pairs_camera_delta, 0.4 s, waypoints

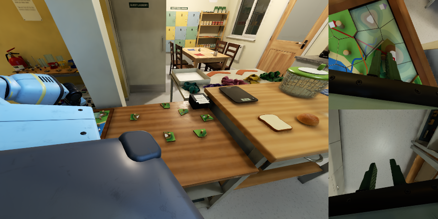R 427 362 -19, 0 79 61, -56 -51 65, 30. L -548 30 681, -45 55 71, 43 -57 71, 12. Base. Head 56 38. Camera 514, 0 -79 -61

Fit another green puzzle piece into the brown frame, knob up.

R: position x=+0 y=-1 z=+0 | L: position x=-7 y=+15 z=+10 rotation rx=+0.0 ry=-0.5 rz=+0.1 grip=-12 | base forward=+0 left=+0 turn_left=+0.0 | head pan=-0.1 tilt=+0.0
